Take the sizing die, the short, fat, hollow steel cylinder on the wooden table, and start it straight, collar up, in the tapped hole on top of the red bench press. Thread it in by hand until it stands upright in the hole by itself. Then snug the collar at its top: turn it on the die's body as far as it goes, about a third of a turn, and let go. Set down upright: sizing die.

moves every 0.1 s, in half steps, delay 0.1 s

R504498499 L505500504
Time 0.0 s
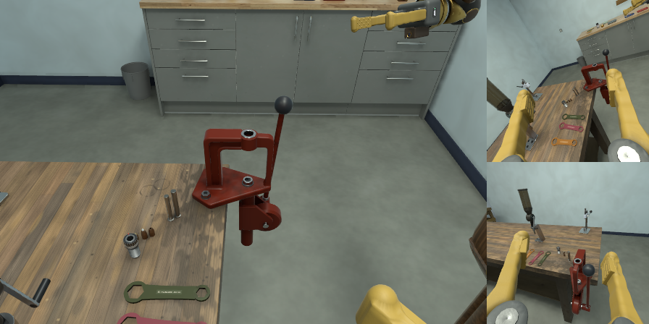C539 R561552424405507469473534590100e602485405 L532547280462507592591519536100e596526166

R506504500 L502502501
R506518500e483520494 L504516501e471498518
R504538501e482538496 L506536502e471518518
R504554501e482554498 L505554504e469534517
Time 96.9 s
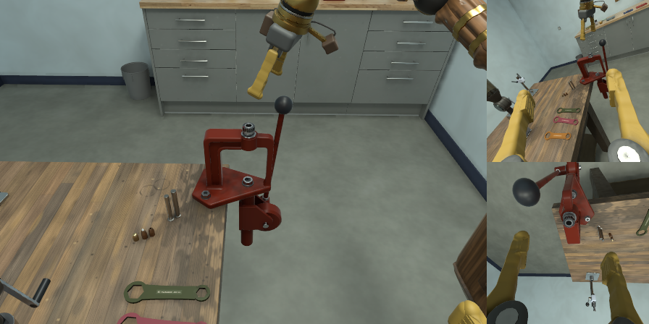C539 R511579409470594513460500408100e601538432 L532564280462507592591519536100e596543167

hold
hold
hold
hold
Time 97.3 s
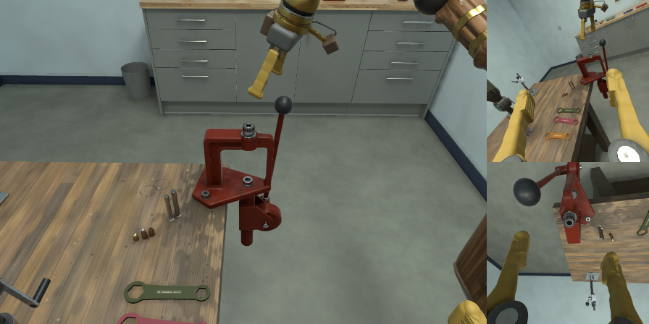C539 R511579409470594513460500408100e601538432 L532564280462507592591519536100e596543166

hold
hold
hold
hold
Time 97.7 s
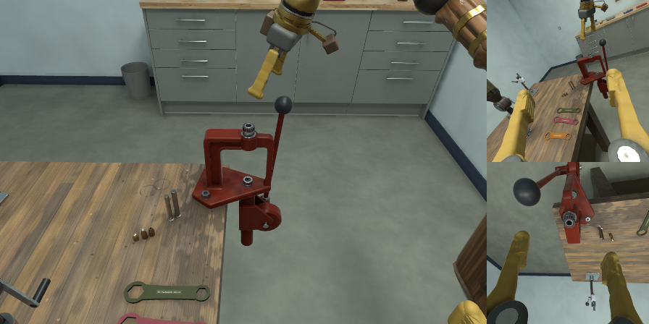C539 R511579409470594513461500408100e601538432 L532564280462507592591519536100e596543166

hold
hold
hold
hold
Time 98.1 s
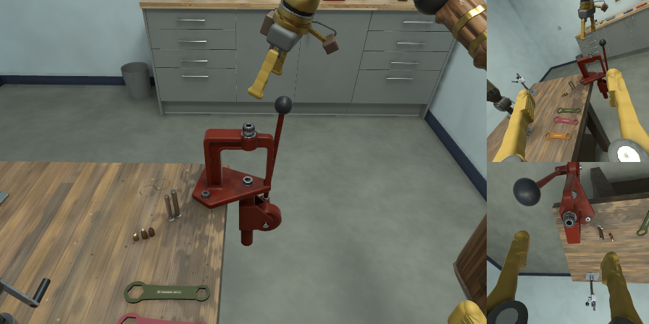C539 R511579409470594513461500408100e601538432 L532564280462507592591519536100e596543166

done
